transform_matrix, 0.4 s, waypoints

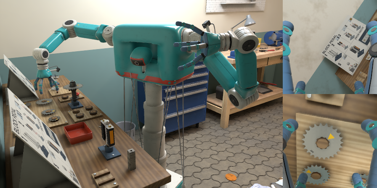R 361 -549 966, 0 -1 -100, 84 55 0, 118, tips 0 -66 123, 65 0 123, 0 66 123, -66 0 123. L 371 367 1286, 63 -78 -7, -78 -63 -5, 126, tips 0 73 123, 73 0 123, 0 -73 123, -73 0 123. Base. Camera 1057 740 1397, -74 -58 -34, -61 79 -2
right matrix: -0.545 0.838 0.004 0.361 0.838 0.545 -0.007 -0.549 -0.008 0.000 -1.000 0.966; gripper: 0.118; thumb: 0.000 -0.066 0.123; index: 0.065 0.000 0.123; middle: 0.000 0.066 0.123; ring: -0.066 0.000 0.123
left matrix: 0.009 -0.779 0.627 0.371 -0.083 -0.625 -0.776 0.367 0.996 -0.045 -0.071 1.286; gripper: 0.126; thumb: 0.000 0.073 0.123; index: 0.073 0.000 0.123; middle: 0.000 -0.073 0.123; ring: -0.073 0.000 0.123
base: 0.000 0.000 0.000

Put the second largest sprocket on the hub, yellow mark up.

right matrix: -0.466 0.885 0.004 0.374 0.885 0.466 -0.007 -0.572 -0.008 0.000 -1.000 0.912; gripper: 0.119; index: 0.066 0.000 0.123
left matrix: 0.008 -0.779 0.627 0.371 -0.083 -0.625 -0.776 0.368 0.997 -0.046 -0.070 1.286
